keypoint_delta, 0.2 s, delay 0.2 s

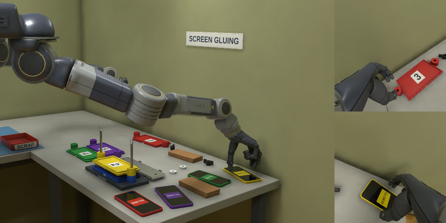R 262 462 1340, 1 100 1, 91 -1 41, 74, tips 15 2 124, 24 91 125, 6 91 125, -10 40 66, -22 39 60. L -128 416 1812, 12 98 -18, -84 0 -54, 31, tips 15 -24 124, 24 -70 125, 7 -70 125, -10 -40 66, -21 -39 60. Base. Camera 500, 0 20 98, 100 -2 0

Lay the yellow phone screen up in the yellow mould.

R500513501497500499505500503t500501500i500500500m500500500r500500500l500500499 L500500500504500503496500498t500500500i500500500m500500500r500500500l501500499 B500500500
